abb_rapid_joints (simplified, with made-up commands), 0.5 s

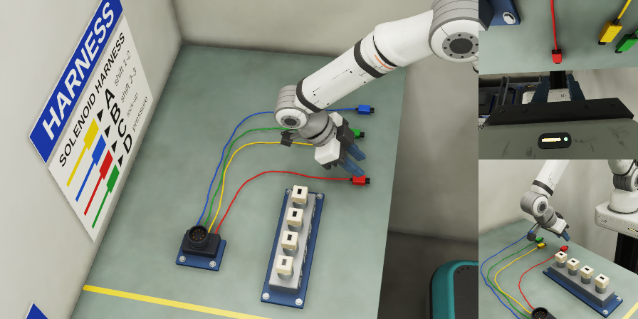R joints 4 42 94 -2 81 -2, 504 -37 71, -60 1 -80, -1 -100 0, 34. Torso joints 527. Camera 504 785 1210, 18 -57 -80, -98 -16 -12
MoveAbsJ [3.8,41.9,94.2,-1.9,80.9,-2.2], v10, fine, tool0;
g_MoveTo 33.8;
Set_torso [526.8];

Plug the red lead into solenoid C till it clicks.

MoveAbsJ [3.8,45.8,91.8,-1.9,82.9,-1.5], v40, fine, tool0;
